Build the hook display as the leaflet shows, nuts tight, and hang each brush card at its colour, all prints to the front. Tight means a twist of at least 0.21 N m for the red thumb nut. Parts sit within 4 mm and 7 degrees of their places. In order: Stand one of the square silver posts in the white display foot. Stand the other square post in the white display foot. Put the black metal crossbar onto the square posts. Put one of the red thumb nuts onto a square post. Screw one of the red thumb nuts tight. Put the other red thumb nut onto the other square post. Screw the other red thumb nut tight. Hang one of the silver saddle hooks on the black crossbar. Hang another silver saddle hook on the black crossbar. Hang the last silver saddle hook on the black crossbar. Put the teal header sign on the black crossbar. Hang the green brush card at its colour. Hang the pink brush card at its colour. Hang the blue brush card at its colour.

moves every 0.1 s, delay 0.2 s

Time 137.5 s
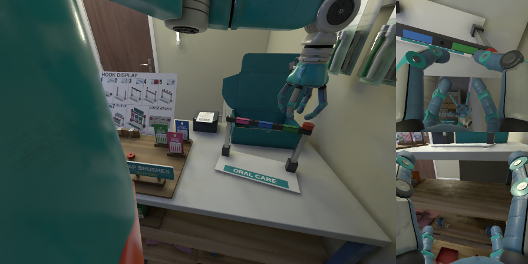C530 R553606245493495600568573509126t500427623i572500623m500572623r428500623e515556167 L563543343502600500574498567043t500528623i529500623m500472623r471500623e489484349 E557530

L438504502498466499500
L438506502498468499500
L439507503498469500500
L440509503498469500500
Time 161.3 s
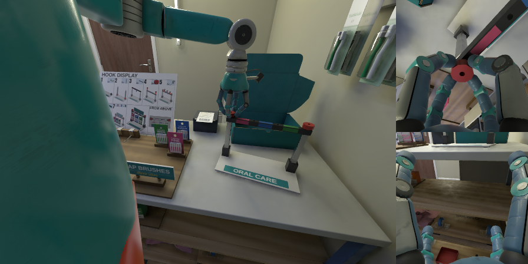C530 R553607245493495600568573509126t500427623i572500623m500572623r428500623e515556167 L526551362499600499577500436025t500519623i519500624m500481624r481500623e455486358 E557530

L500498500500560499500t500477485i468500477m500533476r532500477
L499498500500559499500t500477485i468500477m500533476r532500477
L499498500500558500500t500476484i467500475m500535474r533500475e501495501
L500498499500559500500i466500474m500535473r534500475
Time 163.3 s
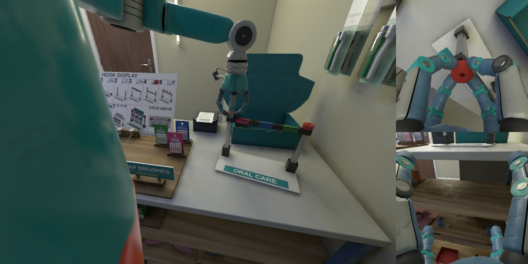C530 R554607245493495600568573509126t500427623i572500623m500572623r428500623e515556167 L526552362499600500530501596020t500517622i517500622m500483622r483500622e455482358 E557530

L500498500500559500500
L500498499500546500500
L499498499500522499500
hold
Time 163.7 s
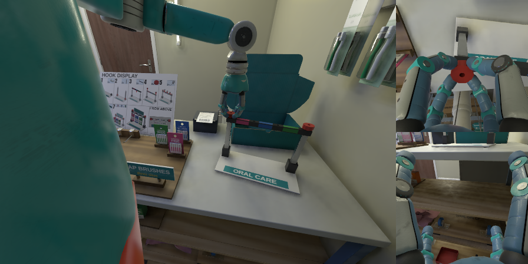C530 R553607245493495600568573509126t500427623i572500623m500572623r428500623e515556167 L526552362499600500593501537020t500517622i517500622m500483622r483500622e456482358 E557530

hold
hold
Lt500487493i481500489m500520489r519500489
L500498500500499500500t500501500i499500500m500501500r501500500
L500498500500496500500t500501500i501500500m500499500r499500500
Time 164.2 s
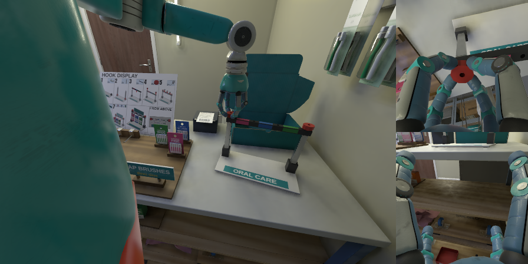C530 R553607245493495600568573509126t500427623i572500623m500572623r428500623e515556167 L525552362500600500598500519021t500517622i517500622m500483622r483500622e455482358 E557530

L500498499500489500500t500502500i502500500m500498500r498500500
L499499499500471500500t500503499i503500499m500497499r497500499e500499500
Re498502499 L499499500500452500500
L499499500500443500500t500502500i502500500e500500500
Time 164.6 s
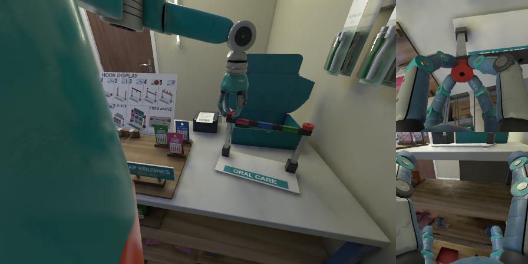C530 R553607245493495600568573509126t500427623i572500623m500572623r428500623e515556167 L526552362500600500595500532026t500520622i519500623m500480623r480500622e455482358 E557530

L499499499500441500500i503500501m500497501r498500501
L500498500500441500500t500502501i503500501m500497501r498500501
L500500499500441500500t500502501r498500501
L500499500500441500500r498500501e500501500
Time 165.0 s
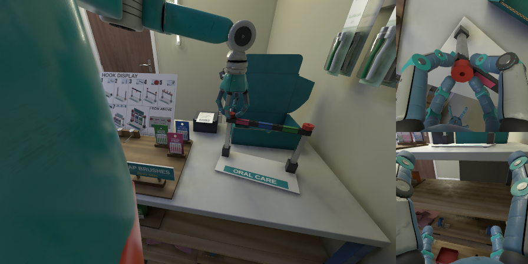C530 R553607245493495600568573509126t500427623i572500623m500572623r428500623e516556167 L525552362500600500529500596032t500523622i522500623m500477623r477500622e455483358 E557530

L499498500500441500500i501500500m500499500
L499498500500440500500
L500499500500441500500m500499500
L500499499499441500500e500500500
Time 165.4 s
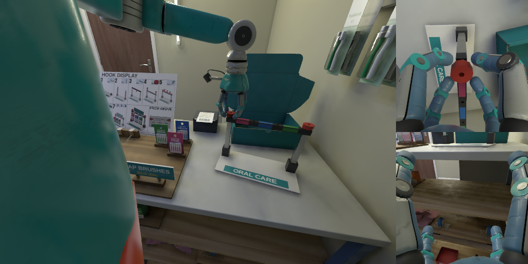C530 R554607245493495600568573509126t500427623i572500623m500572623r428500623e515556167 L525552362500600500444500583035t500524623i524500623m500476623r476500623e455483358 E557530

L500499499500441500500t500501500
L499498500500442500500
L499499500500441500500
L499499500500442500500e500500500
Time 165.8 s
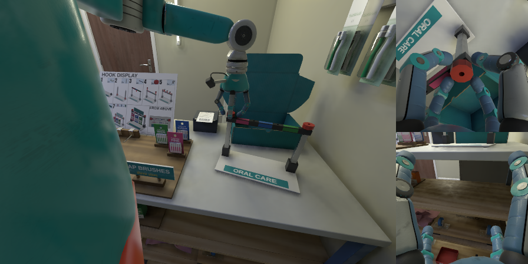C530 R553607245493495600568573509126t500427623i572500623m500572623r428500623e515556167 L526552362499600500400499509036t500525623i524500623m500475623r476500623e455483358 E557530

L500499499500441500500
L500498500500441500500
L499499500500441500500
L499499500500441500500
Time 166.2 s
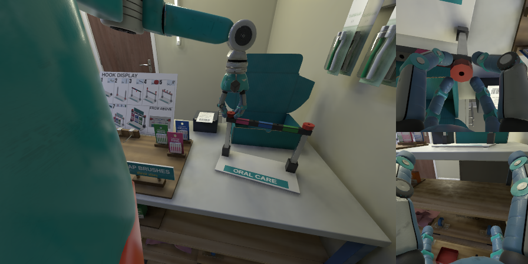C530 R553607245493495600568573509126t500427623i572500623m500572623r428500623e515556167 L526552362499600500429499429036t500525623i524500623m500475623r476500623e455484358 E557530

L500499499500441500500e500500500
L500499499500440500500
L500498500500441500500
L499498500500442500500
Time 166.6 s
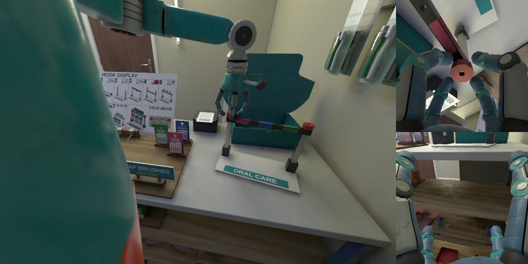C530 R554607245493495600568573509126t500427623i572500623m500572623r428500623e515556167 L526552362499600500500500400036t500525623i524500623m500475623r476500623e455485358 E557530

L499499500500442500500
L500499499500441500500e500501500
L500499500500445500500
L499499500501466500500
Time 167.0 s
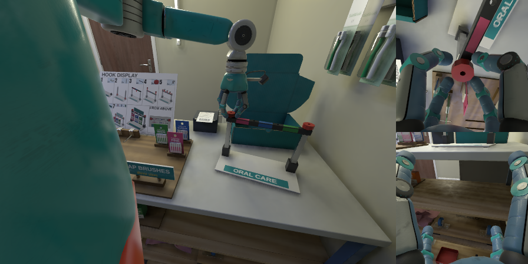C530 R554606245493495600568573509126t500427623i572500623m500572623r428500623e515556167 L526552362499600499584500446036t500525623i524500623m500475623r476500623e455486358 E557530

hold
L500498499500498500500
hold
Lt500496500i497500500m500504500r504500500
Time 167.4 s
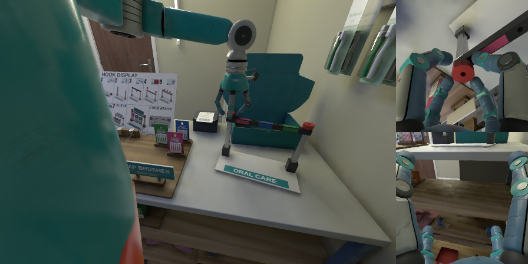C530 R554606245493495600568573509126t500427623i572500623m500572623r428500623e515556167 L525552362499600500596501473036t500525623i524500623m500475623r476500623e454486358 E557530

L499499500500501500500i496500500m500505500r505500500
L499499500500502500500t500496500r505500500
L499499500500504500500t500496500i496500500m500505500r505500500
L500499500500510500500t500496500i496500500m500505500r504500500
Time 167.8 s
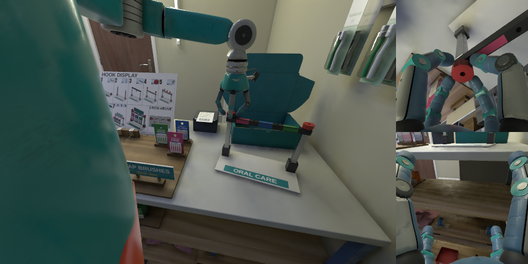C530 R553606245493495600568573509126t500427623i572500623m500572623r428500623e515556167 L526552362499600500596501473030t500522623i522500623m500478623r479500623e455486358 E557530

L500499500500529500500t500501500i496500500r501500500
L499499500500548500500t500493496i490500495m500511494r512500494
L499499499500557500500t500485492i480500488m500521487r523500487
L500499499500558500500t500481490i475500484m500525484r527500483e500496500
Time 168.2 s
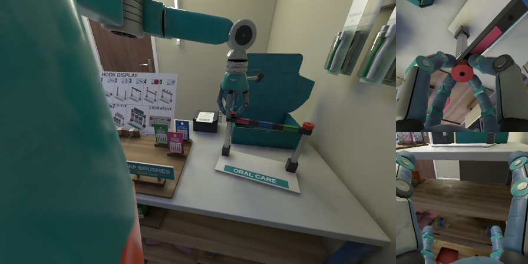C530 R553606245493495600568573509126t500427623i572500623m500572623r428500623e515556167 L526552362499600500583501444025t500520623i519500623m500482624r481500624e455486358 E557530

L500498500500560500500t500482490i475500484m500525484r527500483
L500498500500559500500
L500498500500558500500
L499498500500559500500
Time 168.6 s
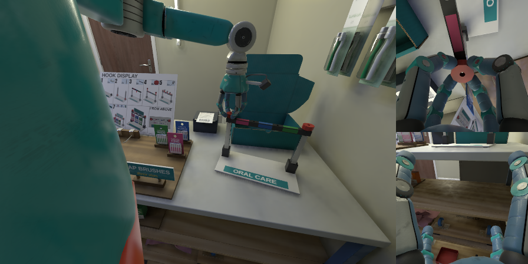C530 R553607245493495600568573509126t500427623i572500623m500572623r428500623e516556167 L526553362499600500509500400021t500518622i517500622m500483622r483500622e455485358 E557530

L499498499500559500500e500496501
L499498499500559500500
L500498500499558500500
L500498500499559500500
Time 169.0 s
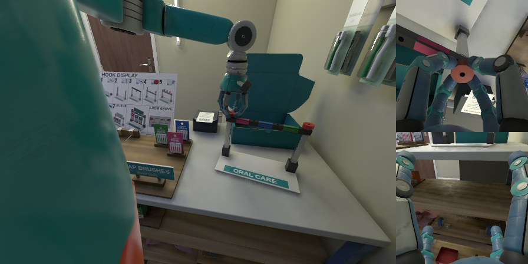C530 R554606245493495600568573509126t500427623i572500623m500572623r428500623e515555167 L525552362499600500429500430021t500518622i517500622m500483622r483500622e455484358 E557530

L500498500500559500500
L499498500500559499500e499497500
L499498499500559500500
L500498500500559500500
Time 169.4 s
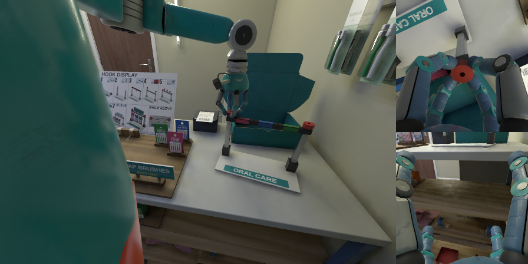C530 R553606245493495600568573509126t500427623i572500623m500572623r428500623e515556167 L526552362499600500402499521021t500518622i517500622m500483622r483500622e455483358 E557530

L500498500500559500500
L500498500500559500500e499497500
L499498499500559500500
L499498499500559500500
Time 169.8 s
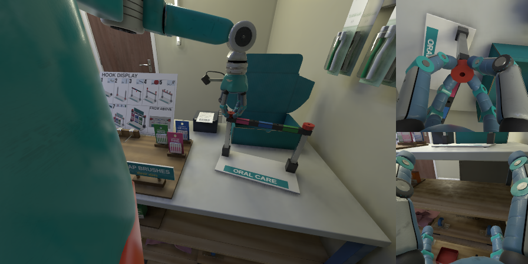C530 R553607245493495600568573509126t500427623i572500623m500572623r428500623e515556167 L526553362499600500454500589021t500518622i517500622m500483622r483500622e455483358 E557530

L500498500500559500500
L500498500500559500500e500497500
Re498502500 L500498500500559500500
L499498500500559500500
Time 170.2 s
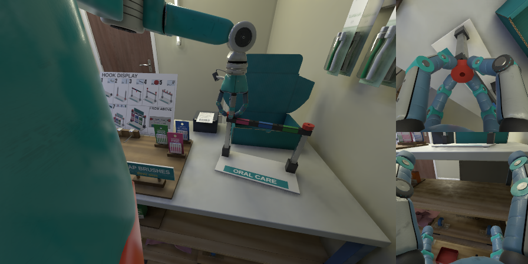C530 R553607245493495600568573509126t500427623i572500623m500572623r428500623e516556167 L526553362499600500540501592021t500518622i517500622m500483622r483500622e456483358 E557530

L499498499500559500500e500498500
L499498500500555500500
L500498500500535500500
hold
